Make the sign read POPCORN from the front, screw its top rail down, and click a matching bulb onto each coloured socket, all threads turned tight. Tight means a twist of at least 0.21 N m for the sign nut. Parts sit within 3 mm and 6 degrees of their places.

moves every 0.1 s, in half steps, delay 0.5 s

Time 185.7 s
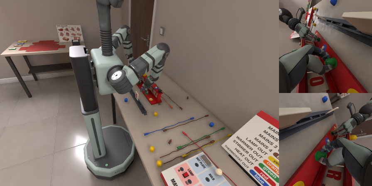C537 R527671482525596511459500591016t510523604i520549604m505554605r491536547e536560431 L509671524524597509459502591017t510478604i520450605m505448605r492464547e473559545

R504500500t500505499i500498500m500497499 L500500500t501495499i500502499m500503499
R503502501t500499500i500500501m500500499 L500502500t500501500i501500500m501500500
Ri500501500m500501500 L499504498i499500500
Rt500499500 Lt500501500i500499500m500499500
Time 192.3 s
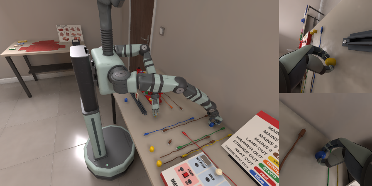C537 R644675399500600499600500506023t513520604i520557605m506555605r492534555e557590391 L542675418526596495511502599023t513480604i520444605m505445605r492466555e513580493

R487448525500492500500t500505499i500498499m500498499 L507424553500494500500t501484496i499504498m500507497r500500497
R480448541500488500500t501511498i500497499m499495498r500500498 L508418562500492500500t501486496i499505499
R474450552498486501500t501513497i499496498 L508416566500490500500i499506499m500508498
R471454555498484501500i499495498m500495498r500500497 L510420570500488500500r500500498
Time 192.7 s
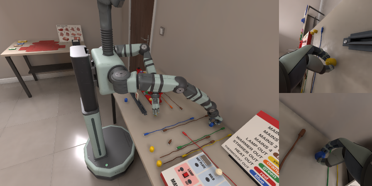C537 R644673399500600499600501507022t513519605i520553606m506554606r492534555e557587390 L542672420526596496510502599022t513481605i520447605m505446606r492466555e512576495

R472454557500484500500t501512497i499493498 L511426573500488500500m500508497r500500498
R472454557502484499500m500494498r500500498 L510434580500488500500t500487497r500500498
R472454557500484500500r500500498 L511446589500490500500i499506498r500500498
R472454557500484500500r500500498 L514464596500490500500t501486496r500500498
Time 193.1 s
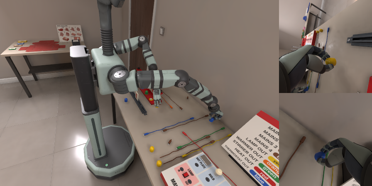C537 R641663405499600499599501514019t513521604i520552606m505552605r492534555e556575392 L544656431527596497505502600018t513477604i520446605m505447605r492466553e506562506

R472452557500484500500 L516480600500488500500t501485496i499506498r500500498
R473452555500486500500m500495498r500500498 L515494602500488500500r500499498
R476454551501486502500 L516502600500492500500m499508496
R477458544501490502500 L514504590502494499500t501484495
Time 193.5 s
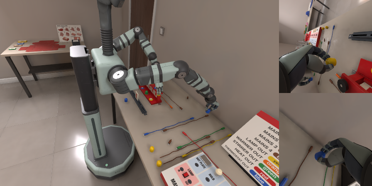C537 R636654418500600499597501525018t513522604i520551605m505552605r492534552e553566395 L547640448527596500496502600018t513478604i520447605m505448606r492466550e495552518

R482466536500492500500r500501498 L510502570502494499500i499507498r500499499
R488480518 L505500539
R493492505 Lt501484495m500509496
Lr499499500
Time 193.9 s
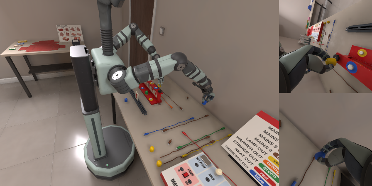C537 R631644430500600499593501536018t513521604i520551605m505552605r492534550e549558399 L551637470527596502488502599018t513478604i520447605m506448606r492466548e487552529

Rr500501499 Lt501483495
hold
hold
L496498500
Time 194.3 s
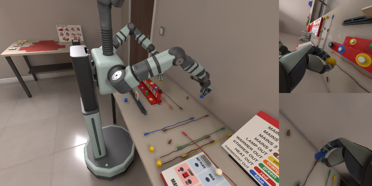C537 R628638436499600499591501541018t513521604i520551605m506552605r492535548e548555400 L553638482527596503485501599018t513477604i520447605m505448605r492464547e485552532

hold
hold
hold
B497501500
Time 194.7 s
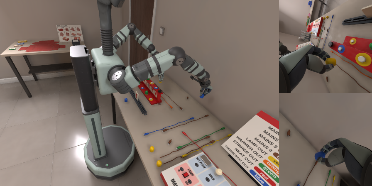C537 R628638436499600499591501541018t513521604i520551605m506552605r492536547e548555400 L553638482527596503485501599018t513477604i520447605m505448605r491464547e485552532

B489505500
R496496500 L495498498 B478510500
L489494500500500500500 B466514499
L487494501 B456518499
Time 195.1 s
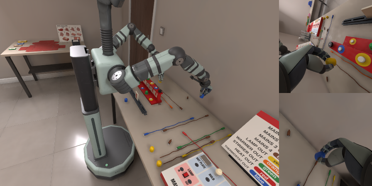C537 R628638436499600499591501541018t513521604i520551605m506552605r492536547e548555400 L553638482527596503485501599018t513477604i520447605m505448605r491464547e485552532

B448522499
B443524500
B441525500
B442524499
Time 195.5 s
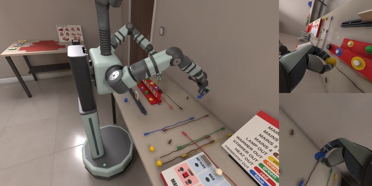C537 R620639436499600499591502540018t513521604i520551605m506552605r492536547e538554400 L545638482526596503485501599018t513477604i520447605m505448605r491464547e475552532

B445523499
B450521499
B458518500
B467514500
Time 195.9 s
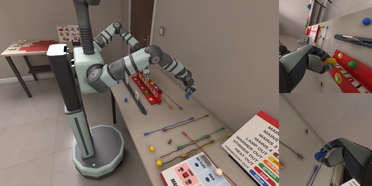C537 R592638435499600499591501540018t513521604i520551605m506552605r492536547e512555399 L518638481527596503485501599018t513477604i520447605m505448605r491464547e450552531

B478509500
B490504500
hold
hold
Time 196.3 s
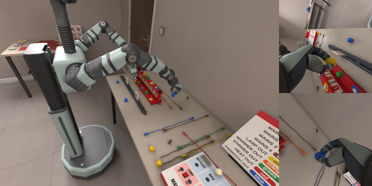C537 R568638434499600499592501540018t513521604i520551605m506552605r492536547e488555399 L494638480527596503485501599018t513477604i520447605m505448605r491464547e426552531

hold
Lt500483495i498508497
hold
hold
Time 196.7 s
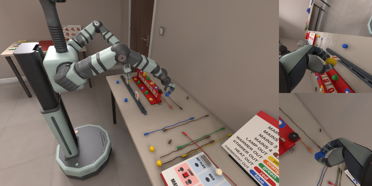C537 R562638434499600499592501540018t513521604i520551605m506552605r492536547e482556399 L488638480527596503485501599018t513477604i520447605m505448605r491464547e420553530

hold
hold
R491500515500498500500 L503510529500498500500
R481498532500494500500 L506522560500494500500
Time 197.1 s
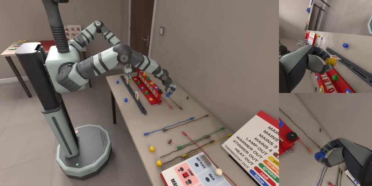C537 R563638434499600499592501540018t513521604i520551605m506552605r492536547e482555398 L488638480527596503485501599018t513477604i519447605m505448605r491464547e420552531

R475498549500490500500 L510530587500492500500
R472498562500486500500 L514532600500490500500
R469498567500482500500 L515534604500488500500
R468496568500480500500 L515532602500486500500
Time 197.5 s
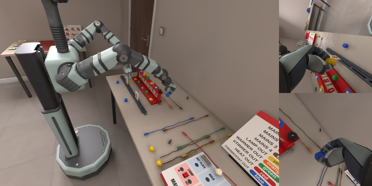C537 R562639435499600499591501541018t513521604i520551605m506552605r492536547e482555399 L489639482526596503485501599018t512478604i519447605m505448605r491464547e420553531

R467492566500480500500 L515530602500486500500
R468490568502480499500 L515528602502486499500
R468490568502482499500 L517530603501486497500
R470494563500484500500 L516532602499486498500
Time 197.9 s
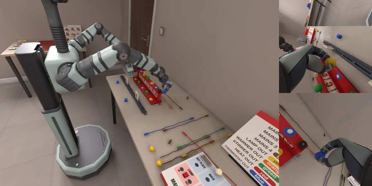C537 R557638447499600499587501550018t513521604i520551605m506552605r492536547e481555404 L492646503526596505477501597018t512478604i519447605m505448605r491464547e418559537

R474504552500486500500 L513538594500488500500
R480516541500488500500 L513544583502490499500
R490524522500492500500 L512546554502494499500
R494528507500496500500 L508544525
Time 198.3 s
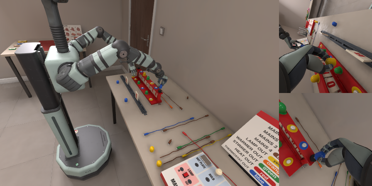C537 R551637462500600499579501562018t513521604i520551605m506552605r492536547e479555411 L496653525526596508467501595018t512478604i519447605m505448605r491464547e417567542

R497516499502498499500 L504526505500498500500
L499508498
hold
hold
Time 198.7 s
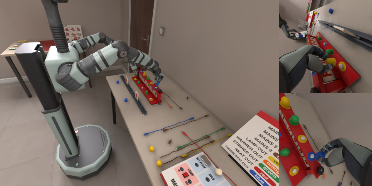C537 R547640472499600498573502569018t513521604i520551605m506552605r492536547e478558416 L499663543525596510461501592018t512478604i519447605m505448605r491464547e420579543

Rt502512498i498493498r500501500
hold
R500500496
R501500493 L500496496
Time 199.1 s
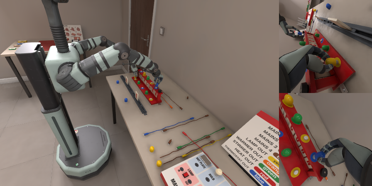C537 R547642472500600499572501569018t513521604i520551605m506552605r492536547e479559416 L499666544525596510460501592018t512478604i519447605m505448605r491464547e421583543

hold
hold
hold
R494504502502500495500t501514496i499492497m500494497 L501506497501500502500t502480493i499509497m500511495
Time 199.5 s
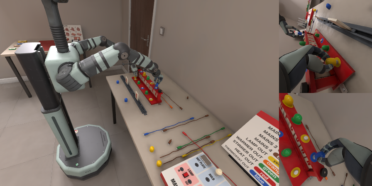C537 R547642472500600499572501569018t514521605i520552606m506552605r492537547e479559416 L499666544525596510460501592018t512478604i519447605m505448605r491464547e421583543

R493508503505500491500t502522492i498488495m499490495 L506512498502500504500t503470488i498514495m500516493
R494510502503500492500t502523492i498487495 L504514498t503468486i498515494m499516492
R497510499501500497500t502525491i498486495m499488495 L501512497i498516494m499517491
R497514497 L497514497m498518491
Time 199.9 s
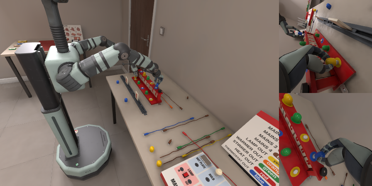C537 R547643471500600499572501569018t514521605i520552606m506552605r492537547e479559416 L500666544525596510460501592018t512478604i519447605m505448605r491464547e421583543

R498516496 L497514499
R499518498 L499514498
R499518498 L499516498
R499520498t502526490i497485494m500487494 L500522500
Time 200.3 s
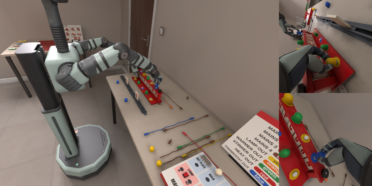C537 R546645472504600501572496569017t514522605i520551605m505552605r492537547e479559416 L500669544523597511460500592017t512477604i519447605m504448605r491464547e423586542

R499528498t502529488i497484493m499486493 L502528499
R499532498t502532486i497482492m499484492 L502534499499500503500t504468485m504514493
R499538498t503533485 L503538501
R501538497i496484493 L503538501
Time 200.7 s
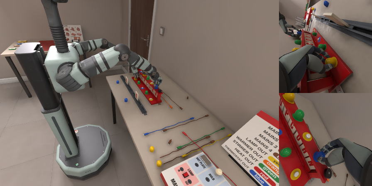C537 R546647472505600501572496569016t514522605i520551605m505552605r492537547e480562416 L500672544524597511460500592015t512477604i519448605m500450605r491464547e424588541

Ri493487494
hold
hold
R502516499t504530487m500483492 L500518500t503469488i498514495m502513494
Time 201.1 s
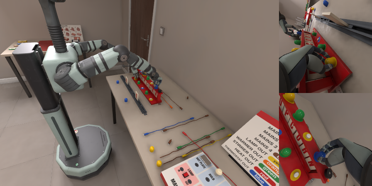C537 R546648472506600502572494569014t513523604i524548604m505552605r492537547e481563417 L500672544525596511460500592016t513477604i520448605m502450604r491464547e425591540

R502500499t504526490i496487495m500485493 L497500499t503473490i498512496m502511495
R501496497t504523492i497489496m500486494 L499496498t502475491i499511496m502510495
R500494496t503522493i497490496m499487495 L498494496t501478492i499510496m502510495
Rt503521493m500488495 Lt500479493i499510497m501509496
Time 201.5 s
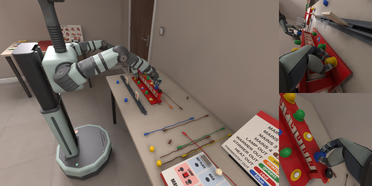C537 R546648472506600502572494569015t511524604i521549605m504553605r492537547e481564417 L500672544525596511460500592016t513477604i519448605m502450604r491464547e425592540

R498494496t502520494i497491497m500489496 L497494497t500480494i498509497
Rt502519494m500490496 Lt500481494
Ri498492497 Li498509497m500509495
R498496496t502518494
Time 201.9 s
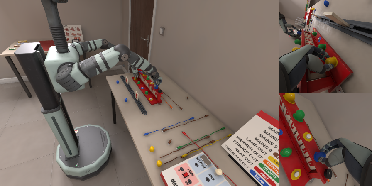C537 R546647472504600501572497569015t512523604i521549605m505553605r492537547e480561416 L501671544523597510460500592017t514477604i520447605m504449605r491464547e424588541

R498488496 Lt500482495i499508498m501509496
R498480496t501515496i498493498m501492497
R497476497t501512497i498494498m501493497
R495478498
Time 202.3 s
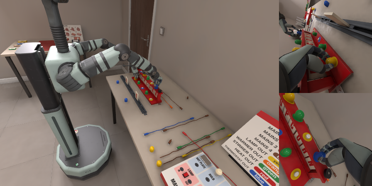C537 R546647472504600501572497569016t512523604i521550605m504553606r492537547e480561416 L501671544523597510460500592017t514477604i520447605m504449605r491464547e424588541

hold
hold
R499498498
hold
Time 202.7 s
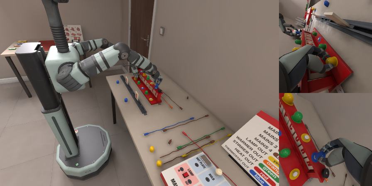C537 R547643472504600501572496569016t512523604i521550605m505553606r492537547e479558416 L501671544523597510460500592017t515477605i521447605m505449606r491464547e424587541

hold
hold
hold
R496498495
